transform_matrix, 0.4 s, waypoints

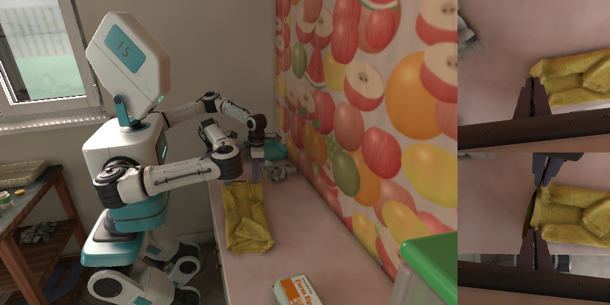R 370 83 109, 21 0 -98, -6 -100 -2, 4. L 485 76 107, -6 2 -100, -7 -100 -2, 4. Base. Camera 324 -884 701, 6 90 -43, 99 -10 -8
right matrix: 0.976 -0.063 0.206 0.370 -0.065 -0.998 0.003 0.083 0.206 -0.016 -0.979 0.109; gripper: 0.004
left matrix: 0.996 -0.067 -0.058 0.485 -0.066 -0.998 0.024 0.076 -0.059 -0.020 -0.998 0.107; gripper: 0.004
base: 0.000 0.000 0.000

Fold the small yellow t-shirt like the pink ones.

right matrix: 0.978 -0.063 0.201 0.367 -0.072 -0.997 0.036 0.039 0.198 -0.049 -0.979 0.140; gripper: 0.005
left matrix: 0.996 -0.067 -0.057 0.483 -0.064 -0.996 0.060 0.034 -0.060 -0.056 -0.997 0.137
